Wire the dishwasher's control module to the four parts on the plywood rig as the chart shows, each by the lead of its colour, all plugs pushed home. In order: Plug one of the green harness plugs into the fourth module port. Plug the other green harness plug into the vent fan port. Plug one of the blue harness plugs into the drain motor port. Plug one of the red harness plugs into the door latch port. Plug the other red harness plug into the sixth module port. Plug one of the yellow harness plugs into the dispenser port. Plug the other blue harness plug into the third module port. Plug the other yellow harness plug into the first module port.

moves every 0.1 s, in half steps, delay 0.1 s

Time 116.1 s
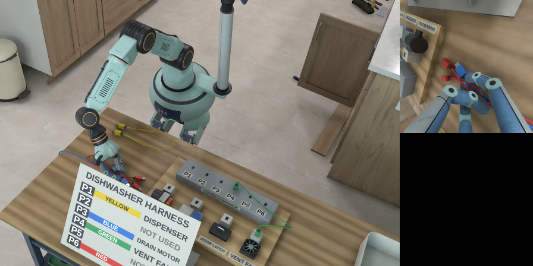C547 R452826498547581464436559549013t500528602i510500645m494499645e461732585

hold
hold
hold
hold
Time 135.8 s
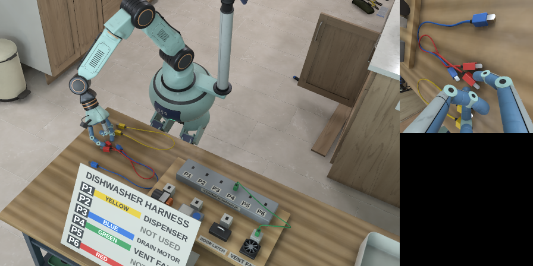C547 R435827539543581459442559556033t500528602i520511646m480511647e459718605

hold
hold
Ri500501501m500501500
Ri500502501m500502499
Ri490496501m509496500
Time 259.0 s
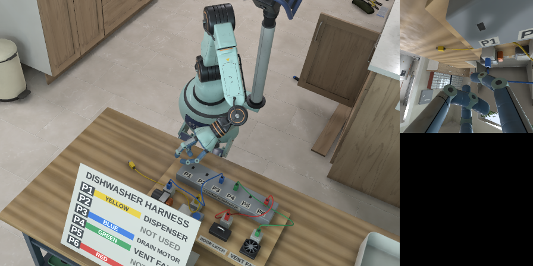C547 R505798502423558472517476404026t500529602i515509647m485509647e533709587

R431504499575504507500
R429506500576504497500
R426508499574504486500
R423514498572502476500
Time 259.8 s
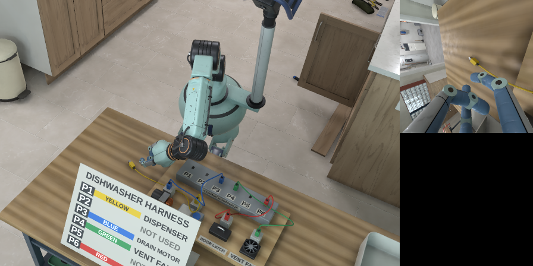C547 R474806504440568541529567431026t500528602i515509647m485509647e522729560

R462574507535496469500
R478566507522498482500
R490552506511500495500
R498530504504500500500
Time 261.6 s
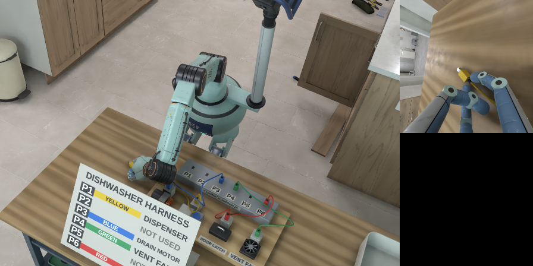C547 R464827509457567560540574446026t500529602i515509647m485509647e511748548

R500504500
hold
hold
hold
Ri482490490m517491492
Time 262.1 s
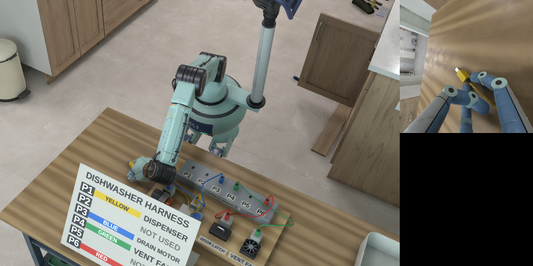C547 R464828509456567560540574446026t500528602i515509647m485509647e511749548

Ri481489488m519489488
Ri482489487m519489487
Ri482491486m519492486
Ri481494487m521496486
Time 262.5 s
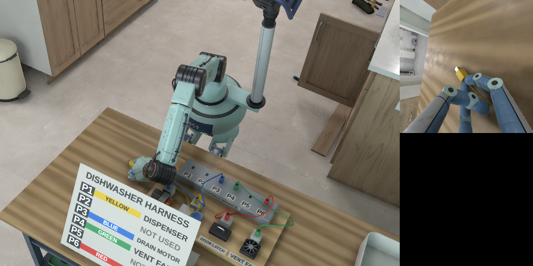C547 R464828509456567560540574446013t500529602i507500642m492500642e511749548

Rm521498487
Ri481497488m520500488
hold
hold
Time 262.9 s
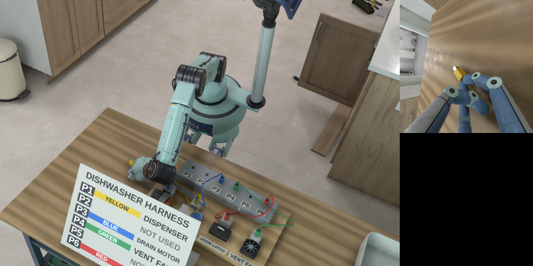C547 R464828509456567560540574446013t500528602i507498641m493498641e511749548

R507466493494498501500
R518432487484496505500
R526412488467500519500
R529412494453506530500
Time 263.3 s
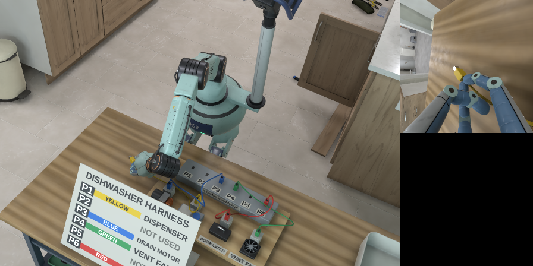C547 R466819507453571553538570440013t500529602i507498641m493498641e513743551

R529416498443510533500
R531424500438512529500
R533432503437512523500
R536440505433514518500
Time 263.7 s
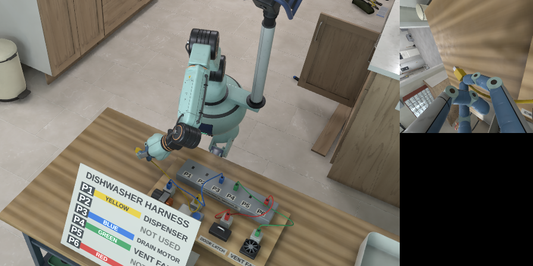C547 R473801506439575525518544412013t500528602i507498641m493498641e521723567

R545450505431514510500
R553458505428512503500
R559468503430510494500
R563478503432510486500
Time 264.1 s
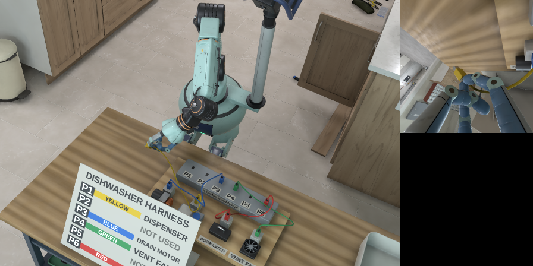C547 R483791506435575491508495400013t500529602i507498641m493498641e526709588

R568488502434512478500
R571496505437512471500
R575500503440512465500
R578502503446510459500
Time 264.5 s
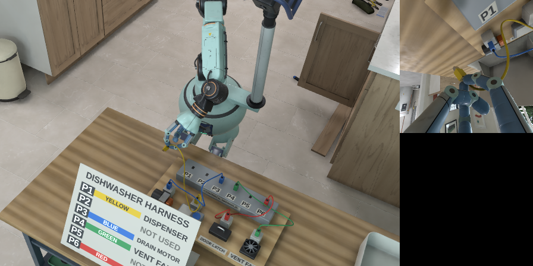C547 R498789506445573459494448415013t500528602i507498641m493498641e527702606

R582504503454508453500
R585510501460506452500
R563534498479504463500
R534560498501502478500
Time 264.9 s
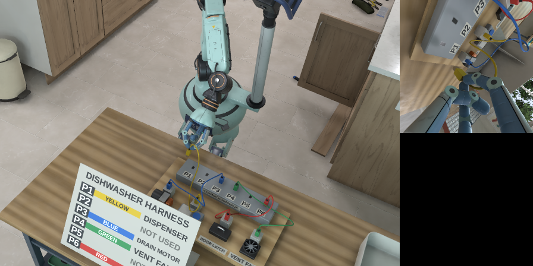C547 R517790506466571438469430436013t500529602i507498641m493498641e526701617

R512562497509500492500
R503550498511500498500
R500526500
hold
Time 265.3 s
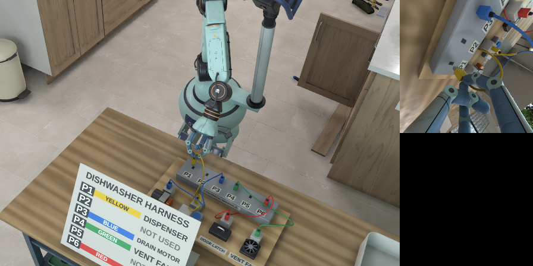C547 R520802505470576443465435432013t500529602i507498641m493498641e527702610

hold
R500500500
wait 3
R498508501499498498500
R499514503500498496500
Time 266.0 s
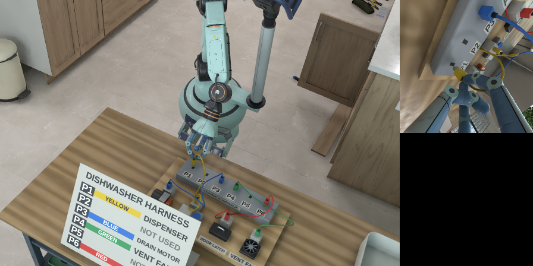C547 R520802505470576443465435432013t500529602i507498641m493498641e527702609

R499514503500500496500
R500510500
R499510498
R500510500
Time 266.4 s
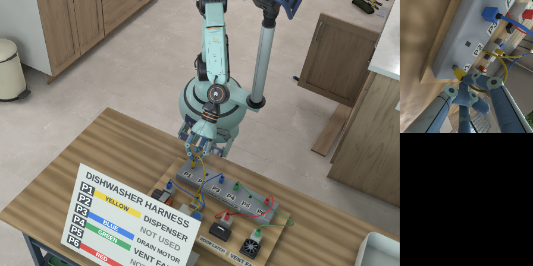C547 R520805506472577442464436432013t500528602i507498641m493498641e527702608

R500508500
R501508502
R500510500
R500510500
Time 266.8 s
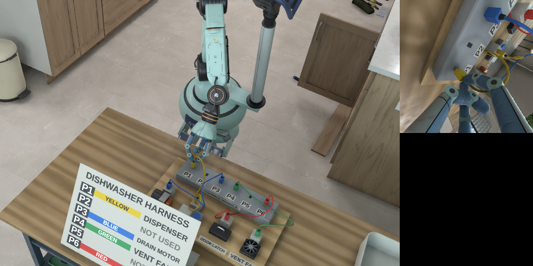C547 R520807506472577442464436432012t500528602i508498641m493499641e527702607

hold
hold
hold
R498508501
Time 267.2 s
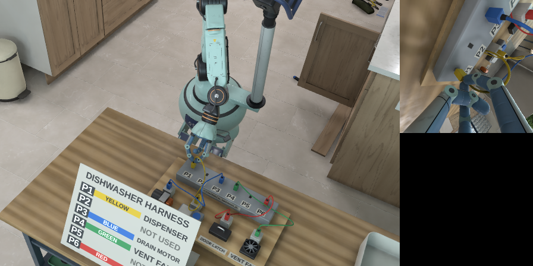C547 R520807506472577442464436432012t500529602i508498641m493499641e527702607

R499512503
R499518503
R500522504t500500499
R500528504
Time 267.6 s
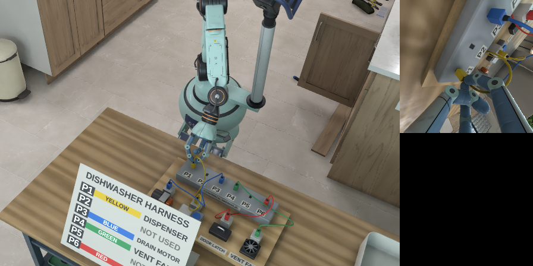C547 R520809506472576442464436433012t500528602i508500641m494501641e527702606

R500526504
R500532504
R499536503
Rt500500501
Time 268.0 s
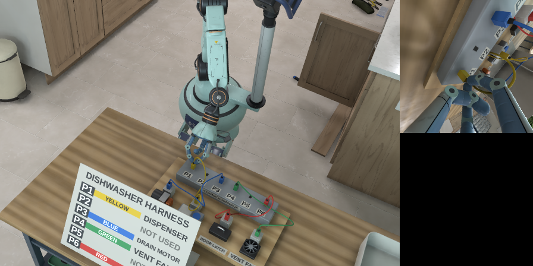C547 R520810508472576441464435434016t500528601i509506642m494507642e527702606

R498530497
R495516492
R493504488
R493496488
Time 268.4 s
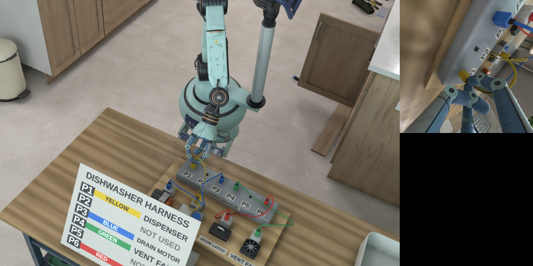C547 R520810507472576441464435433015t500528602i509505642m494506642e527702606

R496494493
hold
R499498498t500500499
Ri480497488m519499488
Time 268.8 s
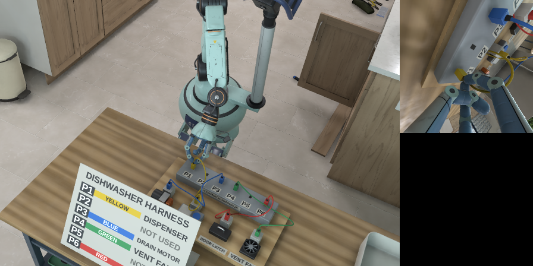C547 R520809506472577442464436432012t500529602i508499641m494500641e527702606

hold
Rt500500501
hold
Ri500502500m498503501
Ri511506501m489506501
Ri509505499m491506499
Rt500500499i509506499m490505499
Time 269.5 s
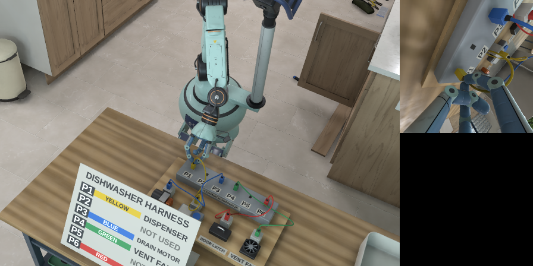C547 R520809506472577442464436432015t500528603i510499641m492501641e527702606

Rt500500498i506506503m493505503
Ri501505505m498503505
Rt500499500i497503504m503502504
Rt500500501i496501503m503501503
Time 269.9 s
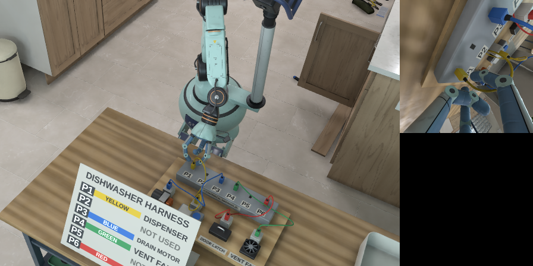C547 R519809506472577442464436432030t500529601i519507644m482508643e527702606

hold
Rt500500501
hold
hold
R509472522493496500500
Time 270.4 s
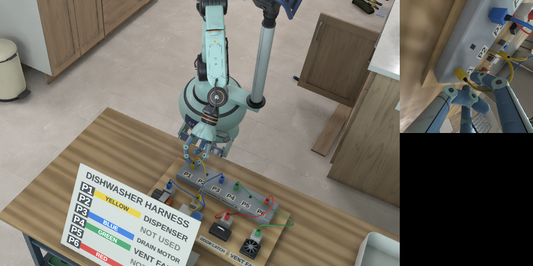C547 R519809506472577442464436432026t500528602i515508647m485509646e527702606

R519442545487494499500
R525426555494498501500
R525426551506502506500
R521438537519504504500i500501500
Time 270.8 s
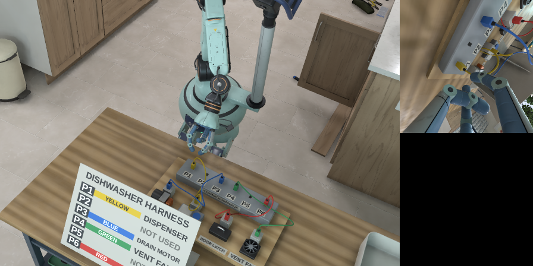C547 R523798514473573437466432435026t500528602i515508647m485509646e525700621

R515448528532506499500
R512452523541508491500
R514452522545506481500
R514450522540502473500
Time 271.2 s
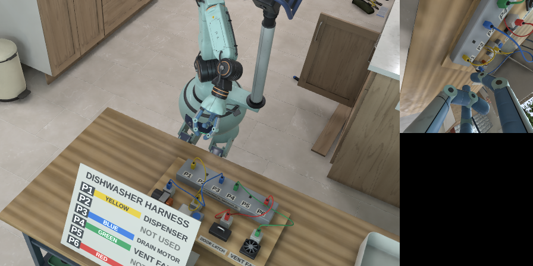C547 R526786521472584454462446424026t500528602i515509647m485509646e523701627

R513454520531498471500
R507470512519498481500
hold
hold
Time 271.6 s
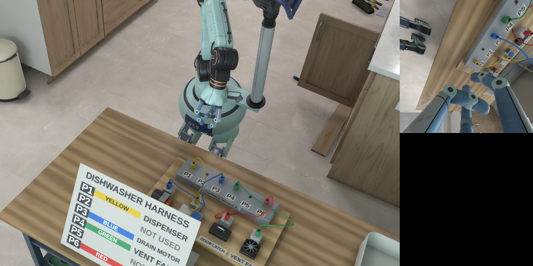C547 R529777526487596474455471415026t500528602i515509647m485509646e525700626

R500500500
R501496502502500499500t500488521i501501500m499501501
R505484508505500497500t500454541i512506500m489507500
R508472516510500494500t500434540i522512500m478513500
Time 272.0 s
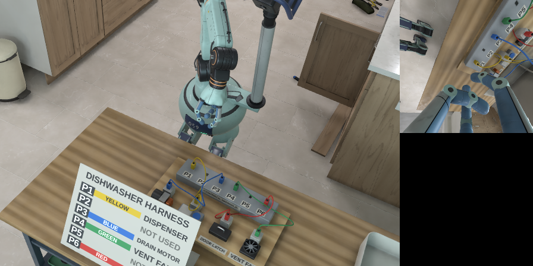C547 R529777526488596476455473415025t500527606i515509647m484509646e525700626

R510464520516500492500t500430524i530517500m470517500
R510462520521500492500t500446507i534520500m466519500
R509464518522502491500t500454501i535520500m465520500
R509466518522502491500t500470500i528516499m472516499
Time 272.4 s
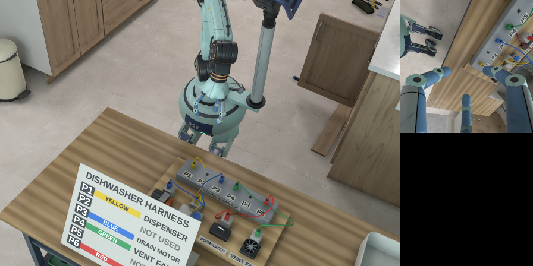C547 R531770531493599486454485412083t500451647i543525648m457525647e525700625

R508468516518500491500
R507472515512498493500t500492499
R504484510507498496500
hold
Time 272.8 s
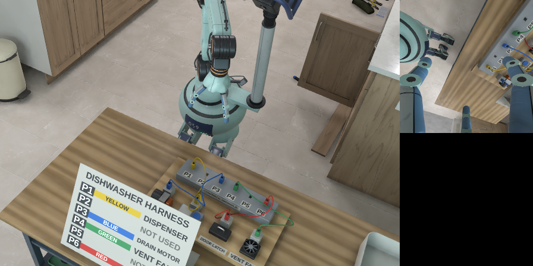C547 R533763535500600499454499411142t500420647i571541647m429541646e525700622

R500500500
hold
hold
hold
